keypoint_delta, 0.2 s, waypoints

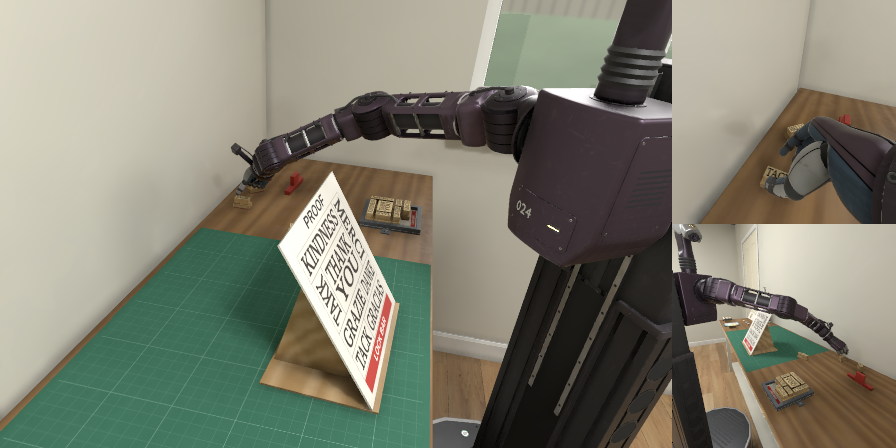R -224 504 1086, -57 82 9, 17 1 99, 19, tips 13 17 105, 13 61 106, 5 37 63, -8 33 56, -17 33 50. Base. Camera 1363, 3 48 88, 100 -7 0

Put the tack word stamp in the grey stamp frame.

R502499499501501504499501496t500500500i500500500m500500500r500500499l499500500 B500500500
